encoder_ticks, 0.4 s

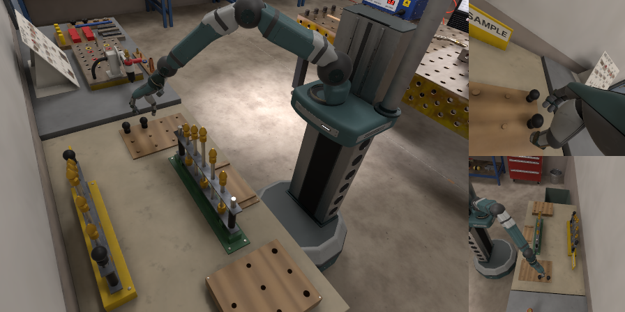R joints 41 57 77 10 0, 596 -448 97, -1 1 -100, 75 -66 -1, 52, tips 15 13 124, 24 80 125, 7 80 125. Torso joints 628. Base. Camera 881 586 837, -43 -59 -69, -83 55 5
2516,2695,2922,2162,2049,52,15,13,124,24,80,125,7,80,125,628,0,0,2048

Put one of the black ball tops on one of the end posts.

2526,2743,2855,2174,2045,53,15,13,124,24,81,125,6,81,125,628,0,0,2048
